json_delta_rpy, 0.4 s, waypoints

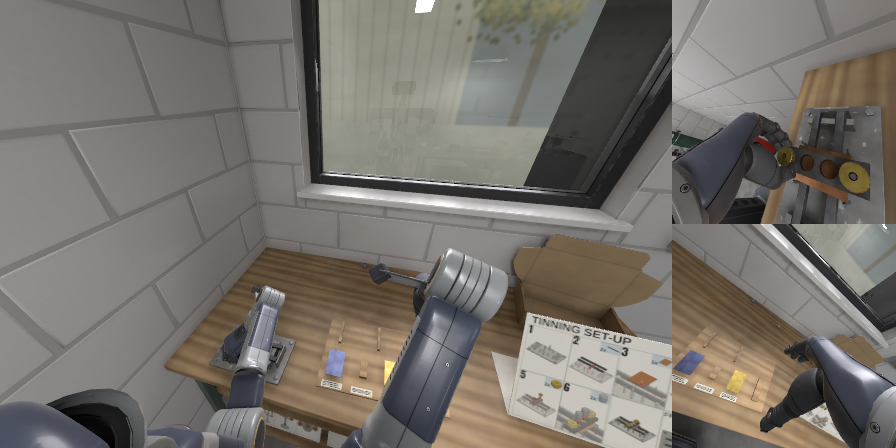R 466 -38 398, 0 0 -100, 100 0 0, 96, tips 15 -12 123, 21 106 124, 4 106 125, -13 107 122, -28 104 102. L 415 446 76, 0 1 -100, 71 -70 -1, 22, tips 17 -28 124, 24 -64 126, 6 -66 125, -10 -40 62, -21 -39 56. Base. Camera 121 31 803, 82 27 -51, 31 -95 0

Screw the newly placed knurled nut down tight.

{"right": {"position": {"x": -0.3, "y": 0.1, "z": 0.1}, "rotation": {"roll": 0.1, "pitch": -0.1, "yaw": 0.0}}, "left": {"position": {"x": -1.5, "y": -0.7, "z": 0.0}, "rotation": {"roll": 0.4, "pitch": 0.2, "yaw": -51.3}, "grip": 0.08, "thumb": {"thumb_x": -3.0, "thumb_y": -11.2, "thumb_z": -3.0}, "index": {"index_x": -0.7, "index_y": 4.3, "index_z": -1.0}, "middle": {"middle_x": -0.1, "middle_y": 5.2, "middle_z": -1.7}, "ring": {"ring_x": 0.1, "ring_y": 0.1, "ring_z": -4.0}, "little": {"little_x": 0.2, "little_y": 0.0, "little_z": -3.2}}, "base": {"forward": -0.1, "left": -0.1, "turn_left": 0.0}}
